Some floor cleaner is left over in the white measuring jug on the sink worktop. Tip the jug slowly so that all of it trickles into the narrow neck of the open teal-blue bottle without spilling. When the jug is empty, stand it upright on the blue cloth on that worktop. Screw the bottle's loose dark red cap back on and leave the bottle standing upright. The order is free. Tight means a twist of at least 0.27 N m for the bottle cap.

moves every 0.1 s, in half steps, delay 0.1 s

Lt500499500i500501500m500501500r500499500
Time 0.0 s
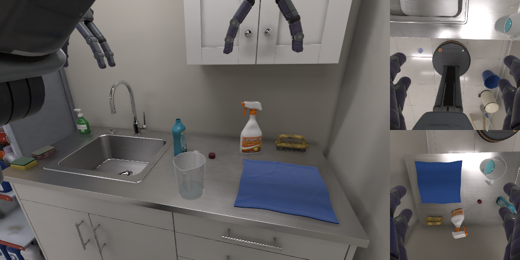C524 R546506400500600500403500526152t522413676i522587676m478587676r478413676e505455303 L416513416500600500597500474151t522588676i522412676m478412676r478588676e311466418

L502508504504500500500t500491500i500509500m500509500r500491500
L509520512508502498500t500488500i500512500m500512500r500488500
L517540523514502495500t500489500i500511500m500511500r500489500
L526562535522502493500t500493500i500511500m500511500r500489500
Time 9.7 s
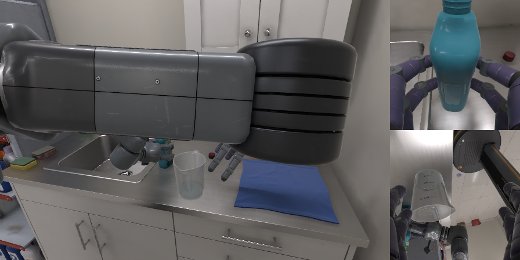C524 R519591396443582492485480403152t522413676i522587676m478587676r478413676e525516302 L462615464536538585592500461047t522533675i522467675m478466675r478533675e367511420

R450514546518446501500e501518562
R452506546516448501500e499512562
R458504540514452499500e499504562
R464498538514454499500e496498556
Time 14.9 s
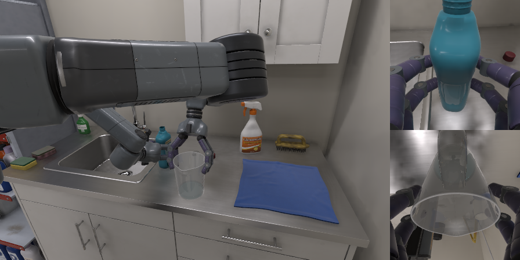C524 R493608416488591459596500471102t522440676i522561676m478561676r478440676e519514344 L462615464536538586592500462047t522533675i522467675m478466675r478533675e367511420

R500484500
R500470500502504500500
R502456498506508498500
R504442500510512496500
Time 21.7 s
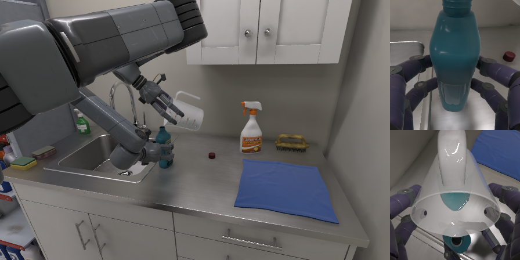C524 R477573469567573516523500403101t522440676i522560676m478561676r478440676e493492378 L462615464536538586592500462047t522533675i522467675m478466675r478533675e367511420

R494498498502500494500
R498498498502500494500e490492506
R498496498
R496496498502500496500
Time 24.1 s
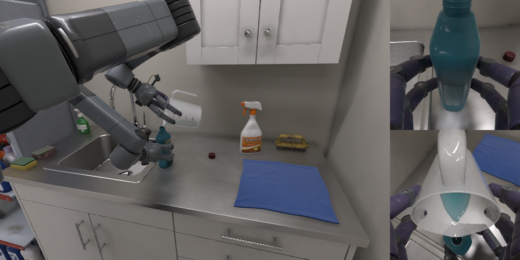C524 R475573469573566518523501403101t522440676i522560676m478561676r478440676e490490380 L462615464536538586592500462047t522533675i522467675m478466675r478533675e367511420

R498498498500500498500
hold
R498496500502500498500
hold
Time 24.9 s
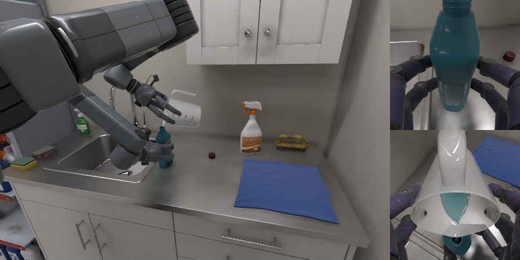C524 R475572468574565517523500403101t522440676i522560676m478561676r478440676e489490381 L462615464536538586592500461047t522533675i522467675m478466675r478533675e367511420

R498496498502500498500
hold
hold
R498498500500500498500
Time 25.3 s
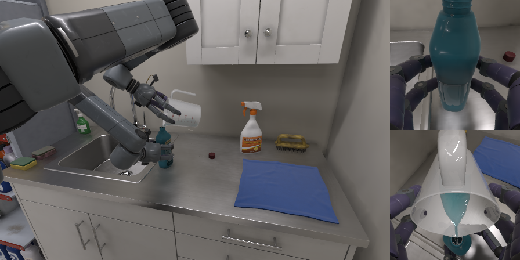C524 R474572468575564518523501403101t522440676i522560676m478561676r478440676e489490381 L462615464536538586592500461047t522533675i522467675m478466675r478533675e367511420

hold
hold
R498498498500500496500
hold
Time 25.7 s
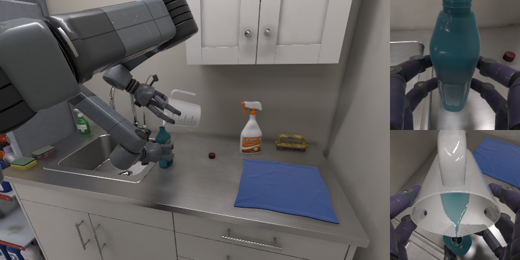C524 R474572468575564518523500403101t522440676i522560676m478561676r478440676e488490382 L462615464536538586592500461047t522533675i522467675m478466675r478533675e367511420

hold
R498496500502500498500
hold
R498498498
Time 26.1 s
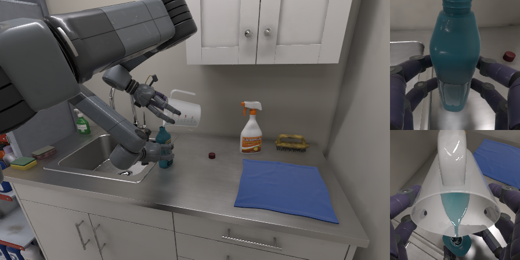C524 R474572468576562518523501403101t522440676i522560676m478561676r478440676e488490382 L462615464536538586592500462047t522533675i522467675m478466675r478533675e367511420

hold
R498498498500500498500
hold
hold
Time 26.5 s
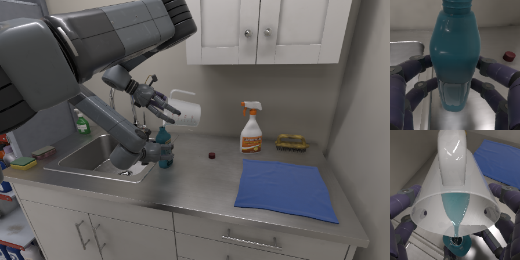C524 R474572468576562518523500403101t522440676i522560676m478561676r478440676e488490382 L462615464536538586592500462047t522533675i522467675m478466675r478533675e367511420

R498498500502500498500
hold
R498498498500500496500
R498496498
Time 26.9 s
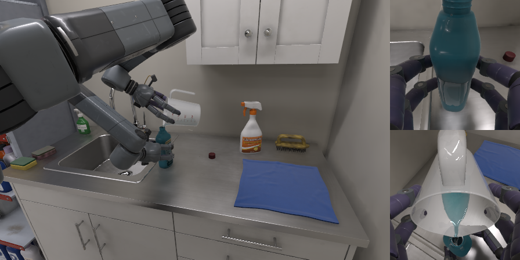C524 R474572468577561518523501403101t522440676i522560676m478561676r478440676e487490382 L462615464536538586592500462047t522533675i522467675m478466675r478533675e367511420

hold
R498498498
R498498498502500498500
hold
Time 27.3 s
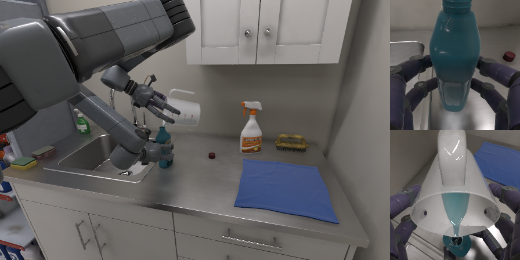C524 R474572468578560518523500403101t522440676i522560676m478561676r478440676e487490383 L462615464536538586592500462047t522533675i522467675m478466675r478533675e367511420

hold
R498498498500500498500
R498498498500500496500
hold
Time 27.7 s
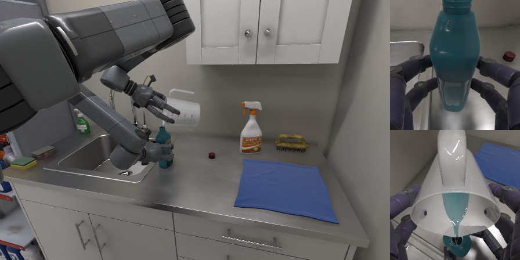C524 R474572468578560519523501403101t522440676i522560676m478561676r478440676e487490383 L462615464536538586592500462047t522533675i522467675m478466675r478533675e367511420

hold
hold
R498498498502500498500i501463496m501463497r501538496
R498498498502500496500
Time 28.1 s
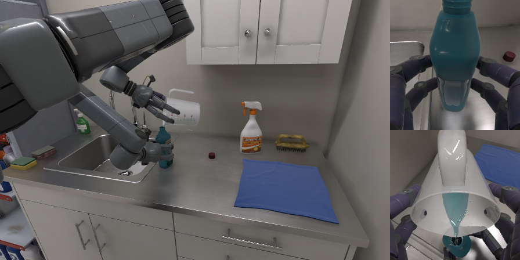C524 R474572468579559519523500403101t522440676i522560676m478561676r478440676e486490383 L462615464536538586592500462047t522533675i522467675m478466675r478533675e367511420

hold
R498498500
hold
Ri501463496m501463497r501538496
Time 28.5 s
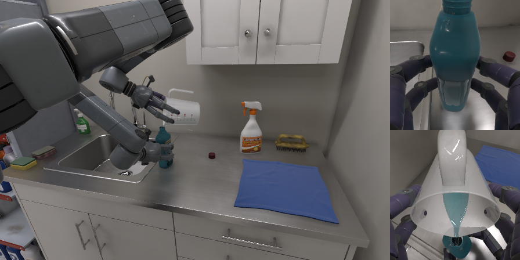C524 R473571468579558519523501403101t522440676i522560676m478561676r478440676e486490383 L462615464536538586592500461047t522533675i522467675m478466675r478533675e367511420

Ri501463496m501463497r501538496
Ri501463496m501463497r501538496
Ri501463496m501463497r501538496
Ri501463496m501463497r501538496
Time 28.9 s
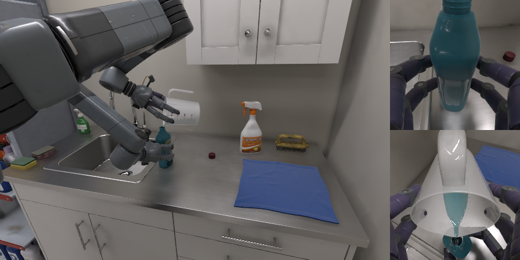C524 R473571468579558519523501403101t522440676i522560676m478561676r478440676e486490383 L462615464536538586592500462047t522533675i522467675m478466675r478533675e367511420

Ri501463496m501463497r501538496
Ri501463496m501463497r501538496
Ri501463496m501463497r501538496
Ri501463496m501463497r501538496
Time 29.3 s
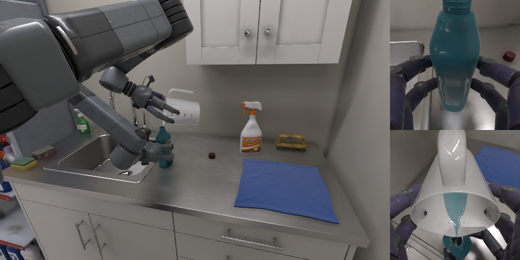C524 R473571468579558519523501403101t522440676i522560676m478561676r478440676e486490383 L462615464536538586592500462047t522533675i522467675m478466675r478533675e367511420

R498496498500500498500i501463496m501463497r501538496
Ri501463496m501463497r501538496
Ri501463496m501463497r501538496
R498498500502500498500i501463496m501463497r501538496
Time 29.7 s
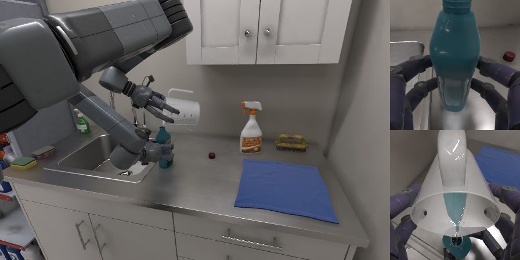C524 R473571468580557519523500403101t522440676i522560676m478561676r478440676e485490383 L462615464536538586592500461047t522533675i522467675m478466675r478533675e367511420

R496498500502500496500i501463496m501463497r501538496
Ri501463496m501463497r501538496
Ri501463496m501463497r501538496
R500498498500502498500i501463496m501463497r501538496
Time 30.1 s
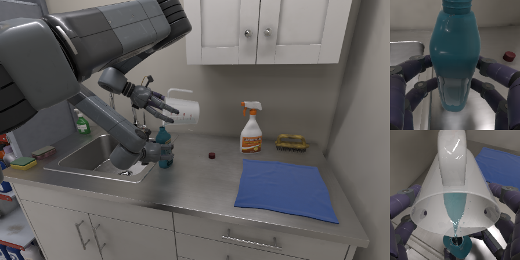C524 R473571468581556519523501403101t522440676i522560676m478561676r478440676e485490384 L462615464536538586592500461047t522533675i522467675m478466675r478533675e367511420

Ri501463496m501463497r501538496
R498498498500500496500i501463496m501463497r501538496
Ri501463496m501463497r501538496
R496498498502500498500i501463496m501463497r501538496
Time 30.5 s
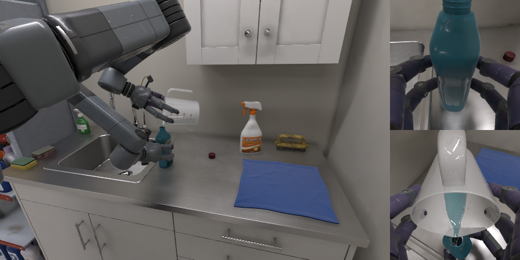C524 R473571468581555519522500402101t522440676i522560676m478561676r478440676e484490384 L462615464536538586592500462047t522533675i522467675m478466675r478533675e367511420

R498498498502500498500i501463496m501463497r501538496
R498498498i501463496m501463497r501538496
R498498500500500498500i501463496m501463497r501538496
R496498500500500496500i501463496m501463497r501538496
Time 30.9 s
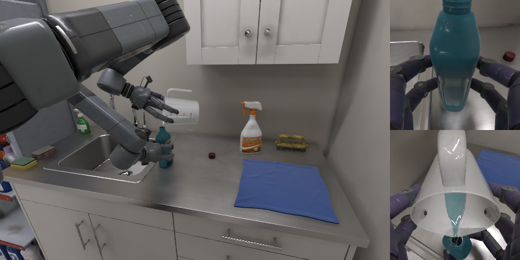C524 R473571468582554519522501403101t522440676i522560676m478561676r478440676e484490385 L462615464536538586592500462047t522533675i522467675m478466675r478533675e367511420

Ri501463496m501463497r501538496
R498498498502500498500i501463496m501463497r501538496
R500496498502500498500i501463496m501463497r501538496
R498496498i501463496m501463497r501538496
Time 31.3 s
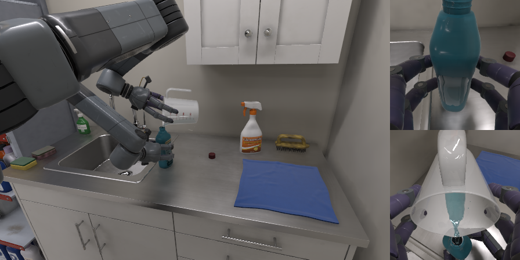C524 R472571468583553519522501402101t522440676i522560676m478561676r478440676e483490385 L462615464536538586592500461047t522533675i522467675m478466675r478533675e367511420

R496498500500500496500i501463496m502463497r501538496
Ri502463496m502463497r502538496
Ri502463496m502463497r502538496
R500498498502500498500i502463496m502463497r502538496
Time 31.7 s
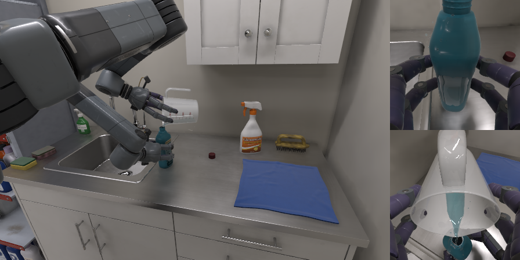C524 R472571468584551519522500403101t522440676i522560676m478561676r478440676e482490386 L462615464536538586592500461047t522533675i522467675m478466675r478533675e367511420

R498498496502500496500i502463496m502463497r502538496
Ri502463496m502463497r502538496
R496498498500500496500i502463496m502463497r502538496
Ri502463496m502463497r502538496
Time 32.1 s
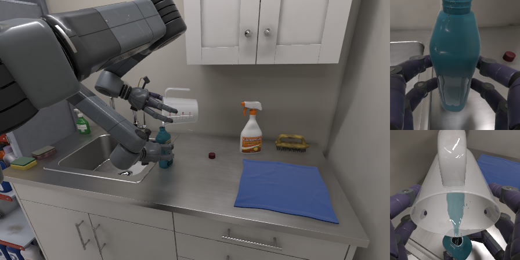C524 R472570468585550520522501403101t522440676i522560676m478561676r478440676e481490386 L462615464536538586592500462047t522533675i522467675m478466675r478533675e367511420

Ri502463496m502463497r502538496
R498498500502500498500i502463496m502463497r502538496
R498498498502500496500i502463496m502463497r502538496
R498498498i502463496m502463497r502538496
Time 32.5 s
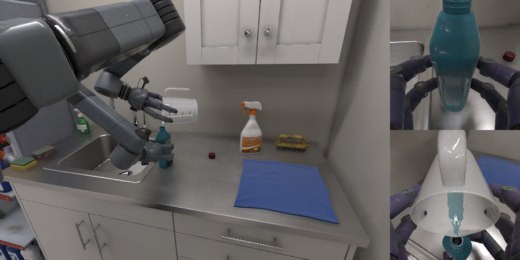C524 R471570468585548520522501403101t522440676i522560676m478561676r478440676e481490386 L462615464536538586592500462047t522533675i522467675m478466675r478533675e367511420

Ri502463496m502463497r502538496
R498498500500500496500i502463496m502463497r502538496
R496498498502500496500i502463496m502463497r502538496
R496498498502500496500i502463496m502463497r502538496
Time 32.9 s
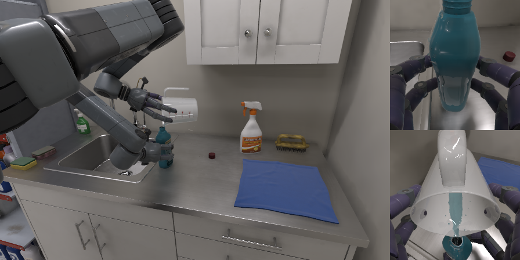C524 R471570468586547520522500403101t522440676i522560676m478561676r478440676e480490387 L462615464536538586592500462047t522533675i522467675m478466675r478533675e367511420

Ri502463496m502463497r502538496
R498498500500500496500i502463496m502463497r502538496
R498498498i502463496m502463497r502538496
R496498498502500496500i502463496m502463497r502538496
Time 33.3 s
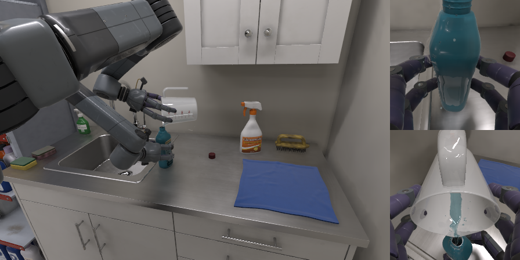C524 R471570468587544520522500403101t522440676i522560676m478561676r478440676e479490388 L462615464536538586592500462047t522533675i522467675m478466675r478533675e367511420

R496498498502500496500i502463496m502463497r502538496
R496498498i502463496m502463497r502538496
R498498498502500496500i502463496m502463497r502538496
R498498498i502463496m502463497r502538496
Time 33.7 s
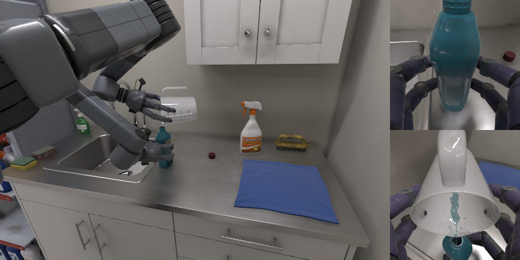C524 R470570467588542521522501403101t522440676i522560676m478561676r478440676e477490388 L462615464536538586592500461047t522533675i522467675m478466675r478533675e367511420

R496498500500500496500i502463496m502463497r502538496
R496498500500500494500i502463496m502463497r502538496
R496498498502500494500i502463496m502463497r502538496
R496498498502500496500i502463496m502463497r502538496
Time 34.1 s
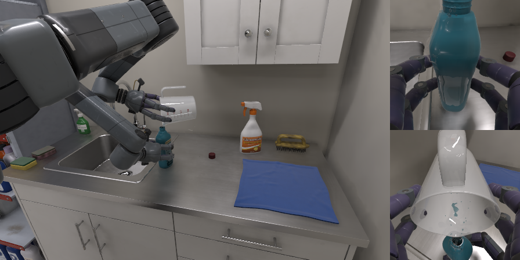C524 R470570467590539521522500403101t522440676i522560676m478561676r478440676e476490389 L462615464536538586592500462047t522533675i522467675m478466675r478533675e367511420

R498498498502500496500i502463496m502463497r502538496
R498498498500500496500i502463496m502463497r502538496
R496498498500500496500i502463496m502463497r502538496
R496498498502500496500i502463496m502463497r502538496
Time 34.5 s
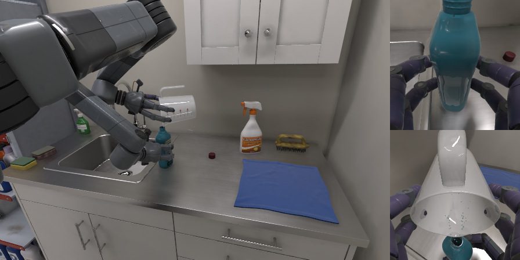C524 R469569467591537521522500403101t522440676i522560676m478561676r478440676e475491390 L462615464536538586592500462047t522533675i522467675m478466675r478533675e367511420

R496500498502500496500i502463496m502463497r502538496
R496498498502500496500i502463496m502463497r502538496
R498498500502500494500i502463496m502463497r502538496
R498498500i502463496m502463497r502538496
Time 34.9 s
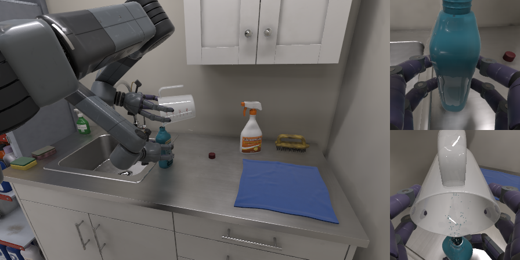C524 R469569467592534522523501403101t522440676i522560676m478561676r478440676e473491391 L462615464536538586592500462047t522533675i522467675m478466675r478533675e367511420

R496498498500500496500i502463496m502463497r502538496
R496498498500500496500i502463496m502463497r502538496
R496500498502500496500t499525497i502463496m502463497r502538496
R498500498502500496500i502463496m502463497r502538496
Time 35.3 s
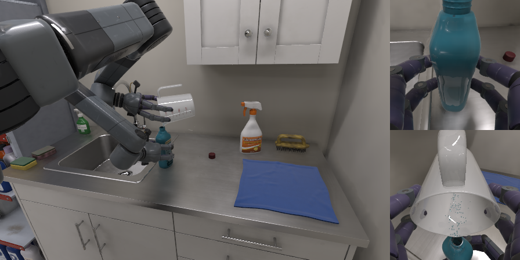C524 R468569467593531522522500403101t522440676i522560676m478561676r478440676e472491391 L462615464536538586592500462047t522533675i522467675m478466675r478533675e367511420

R498498498i502463496m502463497r502538496
R498498498500500498500i502463496m502463497r502538496
Ri502463496m502463497r502538496
Ri502463496m502463497r502538496
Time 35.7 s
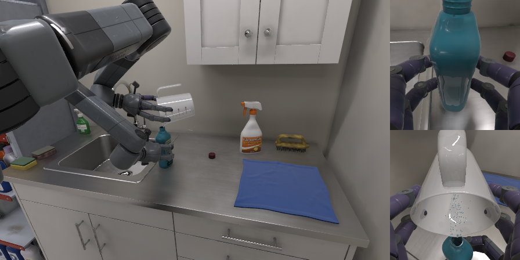C524 R468569467593529522523501403101t522440676i522560676m478561676r478440676e471491391 L462615464536538586592500462047t522533675i522467675m478466675r478533675e367511420

Rt500525498i502463496m502463497r502538496
Ri502463496m502463497r502538496
Ri502463496m502463497r502538496
Ri502463496m502463497r502538496
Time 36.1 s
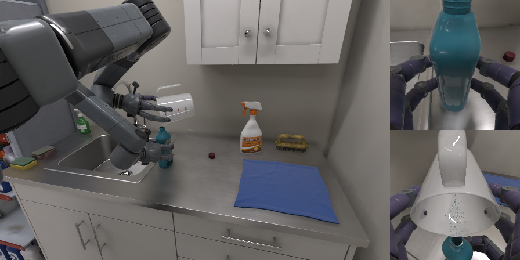C524 R468569467593529522523501403101t522440676i522560676m478561676r478440676e471491391 L462615464536538586592500462047t522533675i522467675m478466675r478533675e367511420

Ri502463496m502463497r502538496
Ri502463496m502463497r502538496
Ri502463496m502463497r502538496
Ri502463496m502463497r502538496
